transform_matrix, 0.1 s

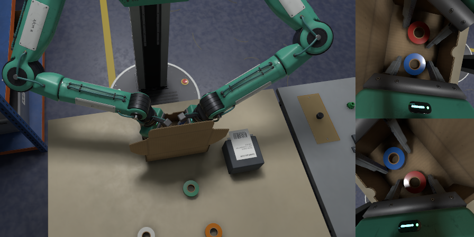R 486 -39 799, 20 37 -91, 86 -50 -1, 72. L 484 41 803, 0 -42 -91, -100 0 0, 72. Base. Camera 933 -131 1860, -43 14 -89, 19 98 6
right matrix: 0.463 0.863 0.203 0.486 0.780 -0.505 0.370 -0.039 0.422 -0.013 -0.906 0.799; gripper: 0.072
left matrix: 0.003 -1.000 0.004 0.484 -0.907 -0.004 -0.420 0.041 0.420 -0.003 -0.907 0.803; gripper: 0.072
base: 0.000 0.000 0.000

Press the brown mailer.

right matrix: 0.463 0.863 0.202 0.485 0.779 -0.505 0.371 -0.039 0.422 -0.015 -0.907 0.799
left matrix: 0.002 -1.000 0.006 0.484 -0.908 -0.004 -0.420 0.041 0.420 -0.004 -0.908 0.802
